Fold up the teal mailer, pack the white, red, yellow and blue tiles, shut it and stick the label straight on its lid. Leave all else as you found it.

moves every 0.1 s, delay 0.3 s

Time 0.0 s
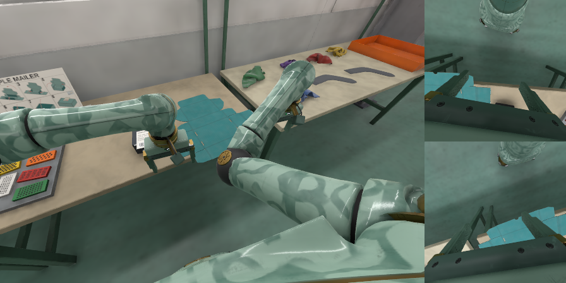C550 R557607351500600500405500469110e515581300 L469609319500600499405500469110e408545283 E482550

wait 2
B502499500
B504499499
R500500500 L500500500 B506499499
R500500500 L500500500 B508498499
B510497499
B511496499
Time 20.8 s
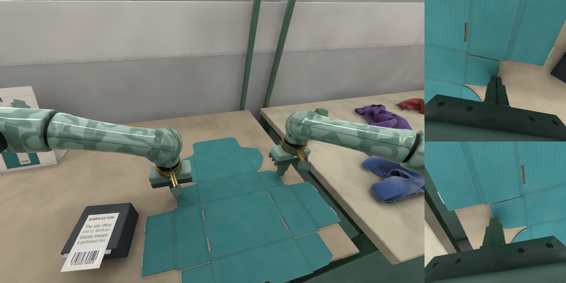C541 R566618339500600499402500479000e613549285 L469617318501600501402501479000e404536296 E500541

hold
L500503500
hold
hold
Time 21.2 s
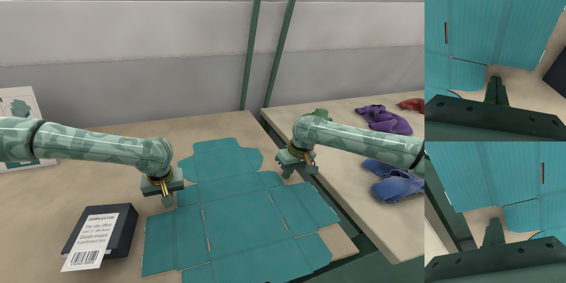C541 R569621339500600500402500478000e614551284 L466620316501600501402501478000e402538296 E500541

R496502498 L504502501
R492502497 L508501502
R488502497 L512501503500500500500
R487502497 L511501503
R491502497 L506501502
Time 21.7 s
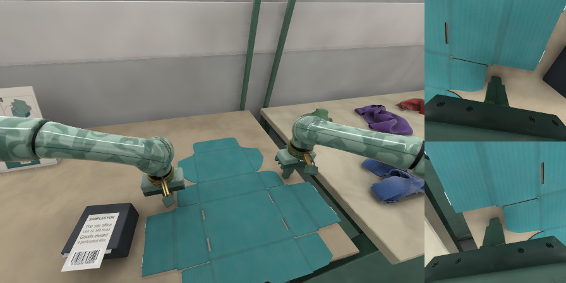C541 R568621339500600500402500478000e613551284 L467620316500600500402500478000e404537297 E500541

R494501498 L504501501
R494496498
R493489498
R492484498
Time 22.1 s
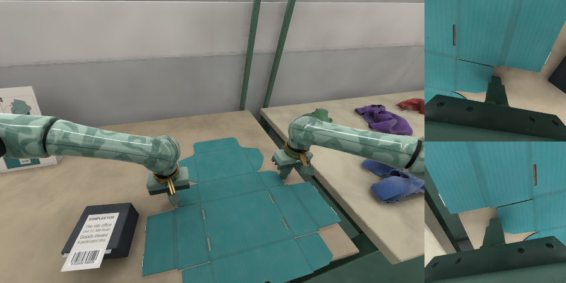C541 R566621338501600500402501479000e612551285 L469620317499600500402499478000e406537298 E500541

R490482498
R487481497
R484480496 L503501501
R480481495 L502501501
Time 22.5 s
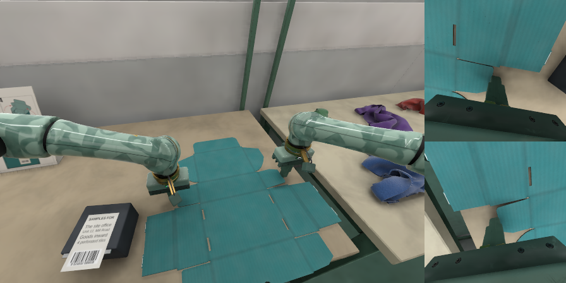C541 R565615338502600500402502478000e612548285 L469620317499600500402499478000e407537298 E500541

R476484494 L501501501
R470492493 L500501501
R467500493 L500501500
R467507493499500505500 L500501500
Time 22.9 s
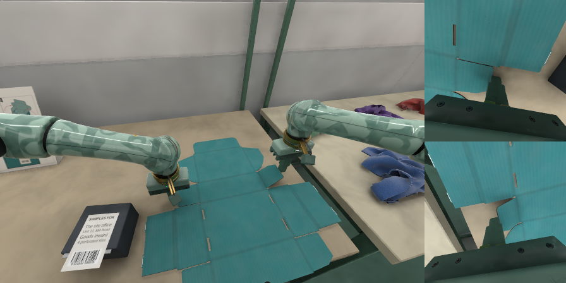C541 R559606337501600500402501479000e611543287 L469620317499600500402499478000e406537298 E500541

R470510493499500508500 L499501500
R473515493498500510500
R476518494498500509500
R482522496499500506500
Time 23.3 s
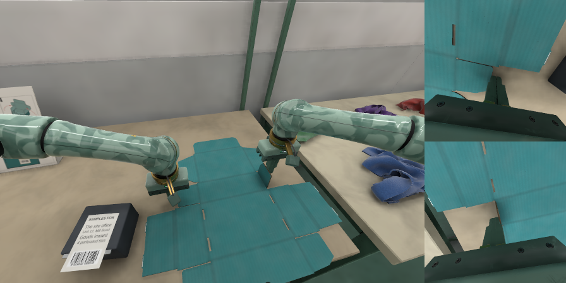C541 R546608333495600498402495479000e606545291 L469620317500600500402500478000e406537297 E500541

R488524497
R494520498
R498513499
R500509500 L501501501
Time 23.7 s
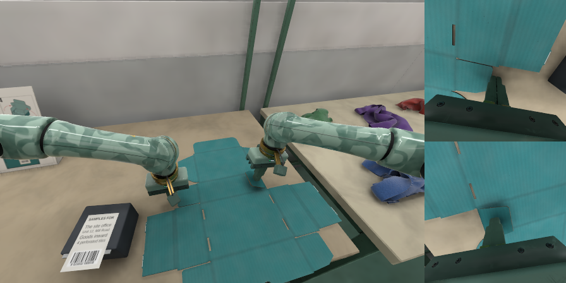C541 R538617332487599496403486479000e603551292 L469620317500600500402500478000e405537297 E500541

R500511500 L502501501
L504501501
L505500502
L505495502
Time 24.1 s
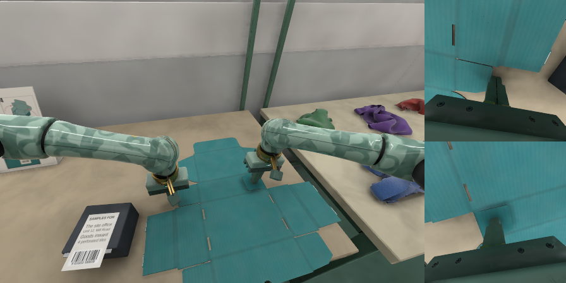C541 R537619332486599497403486479000e603553292 L469621317500600500402500478000e406538298 E500541

L505489502
L506484502
L508483502
L511481503
